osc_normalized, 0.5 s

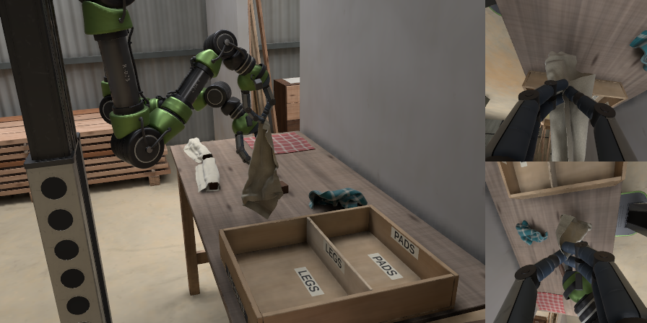R 458 -91 353, 17 0 -99, -99 2 -17, 0, tips 0 -4 144, 12 2 144, -12 2 145. L 447 -34 204, 3 -50 -87, 100 5 0, 0, tips 0 6 147, 12 -5 148, -12 -5 147. Base. Camera 96 -1283 685, 23 91 -35, 96 -26 -4

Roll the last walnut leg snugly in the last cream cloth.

[0.002, -0.008, -0.010, 0.000, 0.000, 0.000, 1.00, 0.000, 0.000, 0.000, 0.000, 0.000, 0.000, 0.000, 0.000, 0.000, 0.002, 0.045, 0.020, 0.043, -0.007, 0.000, 1.00, 0.000, -0.041, -0.017, 0.000, 0.031, -0.012, 0.000, 0.034, -0.013, 0.000, 0.000, 0.000]
